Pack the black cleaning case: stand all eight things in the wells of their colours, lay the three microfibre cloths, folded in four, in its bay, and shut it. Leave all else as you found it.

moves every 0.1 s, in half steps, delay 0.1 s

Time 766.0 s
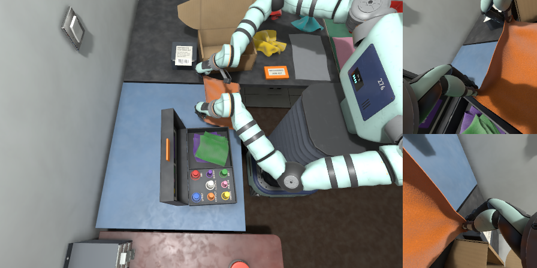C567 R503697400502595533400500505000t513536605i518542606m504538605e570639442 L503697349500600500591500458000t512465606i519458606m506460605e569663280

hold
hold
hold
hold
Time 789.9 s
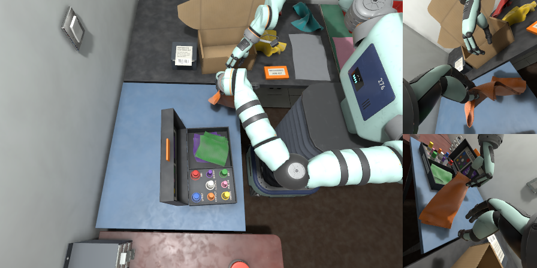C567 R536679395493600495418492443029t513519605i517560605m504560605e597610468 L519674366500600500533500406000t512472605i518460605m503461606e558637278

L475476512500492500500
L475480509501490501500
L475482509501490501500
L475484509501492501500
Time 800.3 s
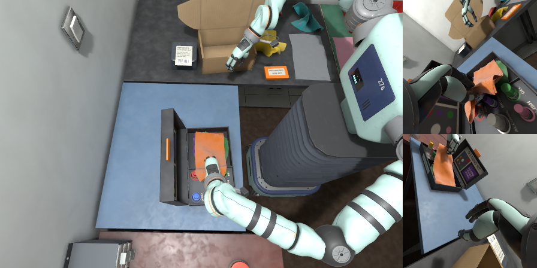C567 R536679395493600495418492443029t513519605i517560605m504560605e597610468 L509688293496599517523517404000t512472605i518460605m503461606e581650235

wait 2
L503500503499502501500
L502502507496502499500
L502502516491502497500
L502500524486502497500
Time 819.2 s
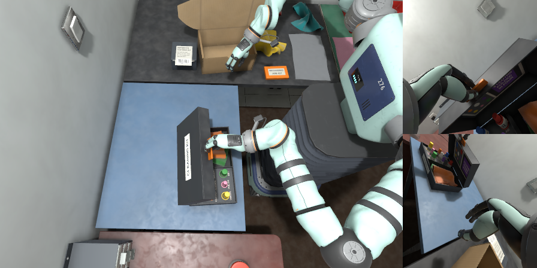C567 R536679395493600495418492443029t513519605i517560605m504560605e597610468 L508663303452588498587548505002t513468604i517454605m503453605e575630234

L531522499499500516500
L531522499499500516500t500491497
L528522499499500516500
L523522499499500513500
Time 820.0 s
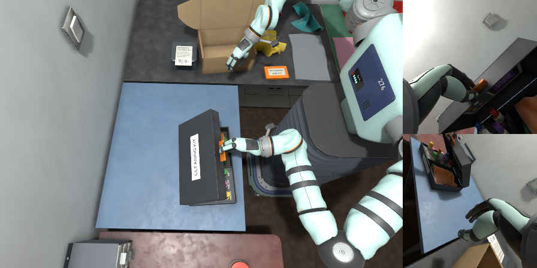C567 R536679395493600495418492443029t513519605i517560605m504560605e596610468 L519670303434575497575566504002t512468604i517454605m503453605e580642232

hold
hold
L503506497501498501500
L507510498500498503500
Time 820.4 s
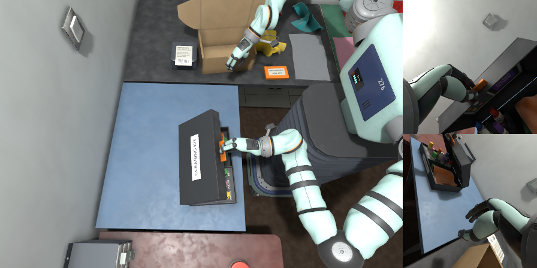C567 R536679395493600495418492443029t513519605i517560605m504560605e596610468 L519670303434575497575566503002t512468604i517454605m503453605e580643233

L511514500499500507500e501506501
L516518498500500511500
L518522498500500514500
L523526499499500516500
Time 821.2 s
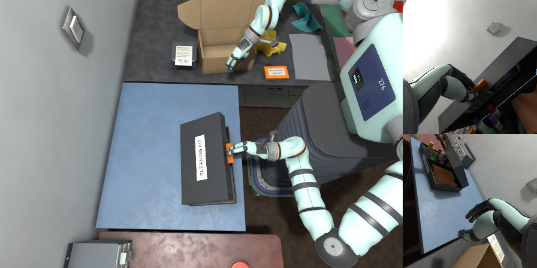C567 R536679395493600495418492443029t513519605i517560605m504560605e596610468 L527678304421561496561579503002t512468604i517454605m503454605e584652233

L518532498500500514500e507522507
L517532500499500516500e507522510
L514532500500500517500e510524510
L516534498500500517500
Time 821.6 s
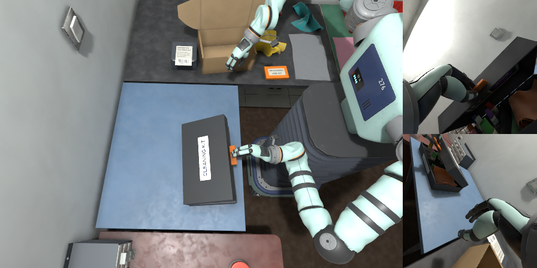C567 R536678395493600495418492443029t513519605i517560605m504560605e596610468 L530684304415552495552586502002t512468604i517454605m503454605e586659235

L514534500499500516500
L511534500499500516500
L510536498499500516500
L510534498500500514500
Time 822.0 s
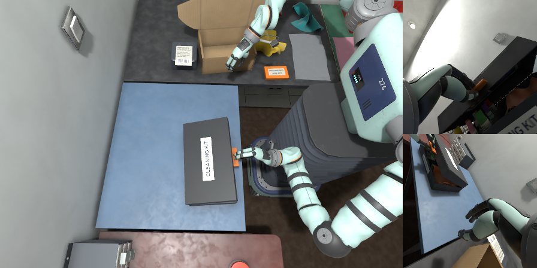C567 R536679395493600495418492443029t513519605i517560605m504560605e596610468 L533691304409541495541591502002t512468604i517454605m503454605e590665238

L510534498500500514500
L507534498499500516500i501503499e506522517
L504530498499500513500e503518517
L504524498500500511500
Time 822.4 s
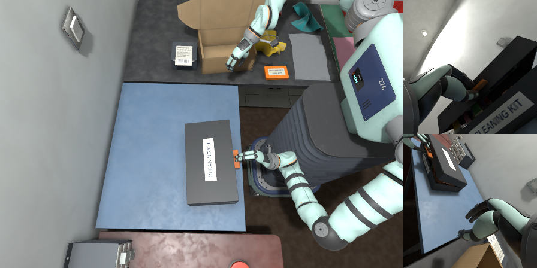C567 R536679395493600495418492443029t513519605i517560605m504560605e596610468 L535697304405531495531595501002t512469605i517454605m503454605e592671241

L501518499500500508500
L501516499500500506500
L501514499e513512504
L500512500500500503500e513512504
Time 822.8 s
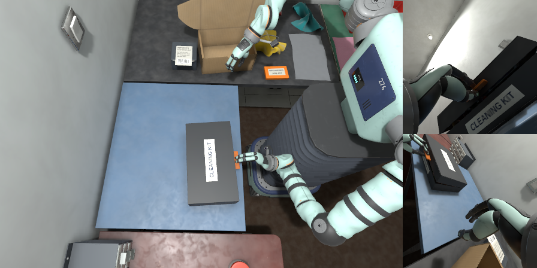C567 R536679395493600495418492443029t513519605i517560605m504560605e596610468 L536701304403524495524597501002t513469605i518454605m503454605e594675244

L501510499500500506500
L500510497
L499506499
L500504500499500501500
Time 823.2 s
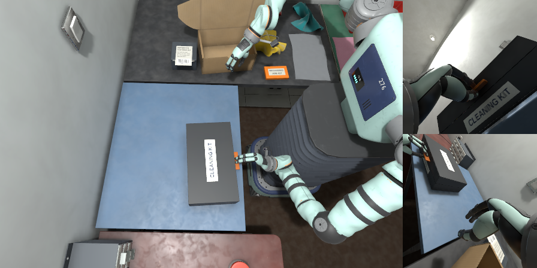C567 R536679395493600495418492443029t513519605i517560605m504560605e596610468 L536703304402522495522598501002t513469605i518454605m503454605e597677245

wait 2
L499504499
hold
L501506499
hold
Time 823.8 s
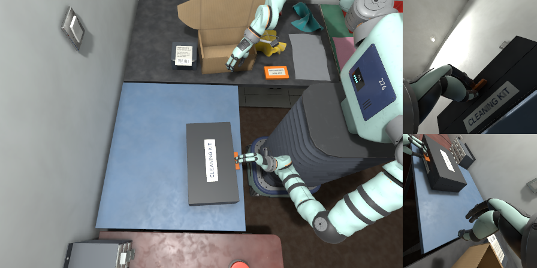C567 R536679395493600495418492443029t513519605i517560605m504560605e596610468 L536703304402521495521598500002t512468604i518453605m503454605e597677245

L499506499
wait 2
Lt500496498i499503499m500502499
Lt500501500i500501500m500501500
Li500499500m500499500
Lt500502500i500498500m500498500
Lt500502500i500498500m500498500
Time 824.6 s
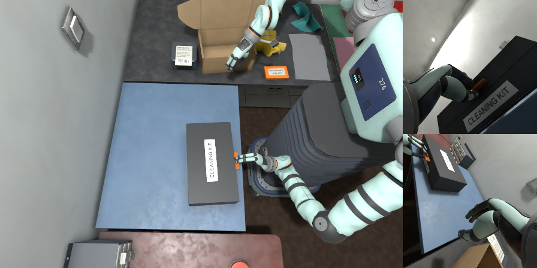C567 R536679395493600495418492443029t513519605i517560605m504560605e596610467 L536703304402521495521598500004t512468604i518452605m503452605e597678245

Lt500503500i500498500m500498500
Lt500508500i500492499m500493499
Lt500508500i500491499m500492499
Li500494500m500494500
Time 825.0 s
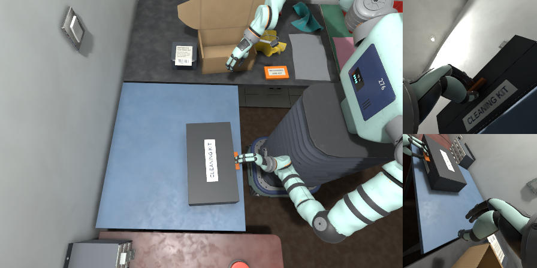C567 R536679395493600495418492443029t513519605i517560605m504560605e596610468 L536704304402521495521598500009t512470604i518449605m503449606e597678245

Li500499500m500498500
hold
hold
Rt500495500i500505500m500505500 L506500500t500507500i499495500m500495500
Rt500489500i500511500m500511500 L510500498t500512500i499489500m500489500
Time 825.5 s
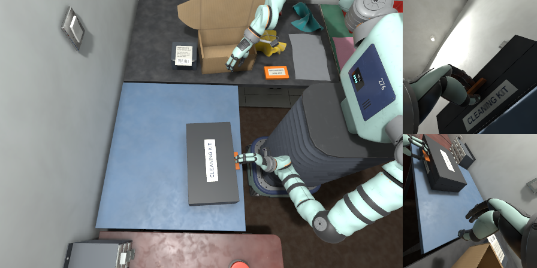C567 R536679395493600495418492443029t513519605i517560605m504560605e596610468 L536704304402521495521598500022t512478604i518443605m503443605e597678245

Rt500484500i500516500m500516500 L517500500t500517500i500484500m500484500
Rt500482500i500518500m500518500 L523498499t500519500i500482500m500482500
Rt500481499i500515500m500519500 L528496499t500519500i500481500m500482500
Rt500485499i500514499m500515500 L531494499501502499500t501518499i500483499m500483500
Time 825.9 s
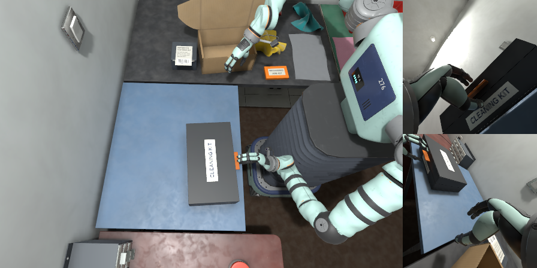C567 R536679395493600495418492443058t513505605i517575605m504575606e596610468 L539703304402521495521598500053t512493604i518428605m503428605e598678245

L531492499500508497500
Rt500496499 L530490498498514496500
L528488497498518493500
L527486498497520492500e481460468
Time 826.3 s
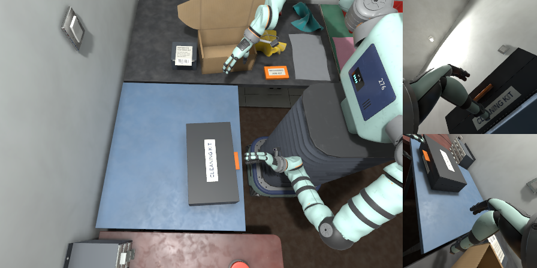C567 R536679395493600495418492443081t513490603i518589604m503589606e596610468 L546701304403524501524597499081t513510603i518411604m503411605e600676240

L524488498496522490500
L524486498497522492500
L524486498498522490500
L525486497498522490500
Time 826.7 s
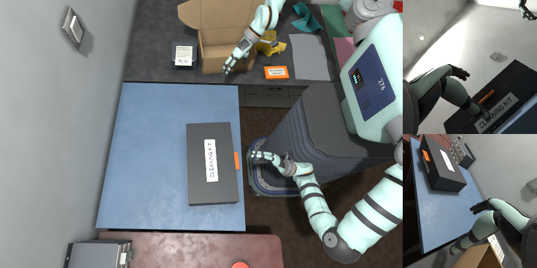C567 R536679395493600495418492443081t513489603i517589604m503589606e596610468 L551698305406530514530595493081t513511603i518411604m503411605e597667233

L525486497497522492500
L524486498497522492500
L524488498497522489500
L524488498497522489500e485450483
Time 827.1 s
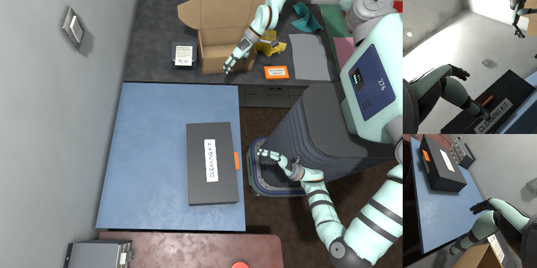C567 R536679395493600495418492443081t513490603i517589604m503589606e596610468 L557695305413539530536592485081t513511603i518411604m503411605e595658227

L524486498497522492500e484448485
L521486498497520492500
L521488498497518492500
L518490498498516493500
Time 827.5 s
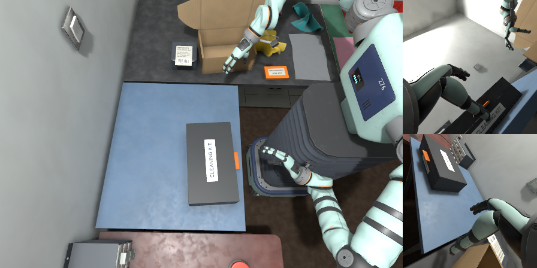C567 R536679395493600495418492443081t513490603i517589604m503589606e596610468 L562692305422547543540588476081t513511603i518411604m503411605e593647224

L513494501500512494500e508478486
L507498501500508497500e512488487
hold
hold
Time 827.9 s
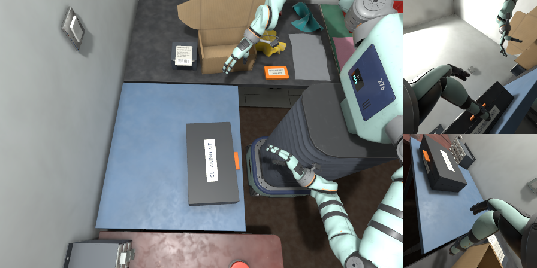C567 R536679395493600495418492443081t513490603i517589604m503589606e596610468 L565690305429550549541586471081t513511603i518411604m503411605e594642221

L503502500
hold
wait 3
L500502500
hold
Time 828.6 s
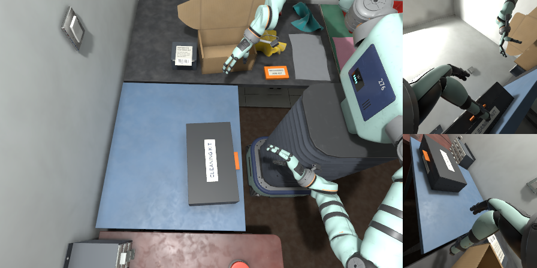C567 R536679395493600495418492443081t513490603i517589604m503589606e596610468 L565690305429550549541586471081t513511603i518411604m503411605e594642221

hold
hold
hold
hold
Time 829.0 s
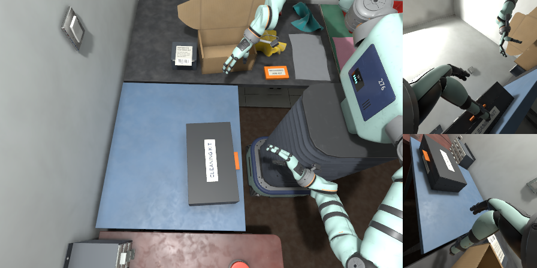C567 R536679395493600495418492443081t513490603i517589604m503589606e596610468 L565690305429550549541586471081t513511603i518411604m503411605e594642221

hold
hold
hold
hold
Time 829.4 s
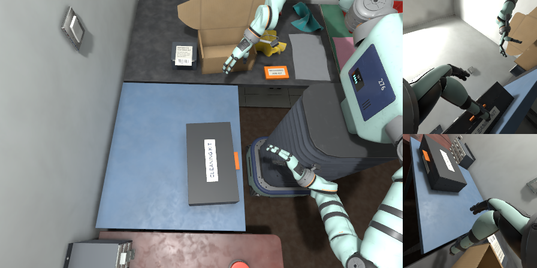C567 R536679395493600495418492443081t513490603i517589604m503589606e596610468 L565690305429550549541586471081t513511603i518411604m503411605e594642221

done
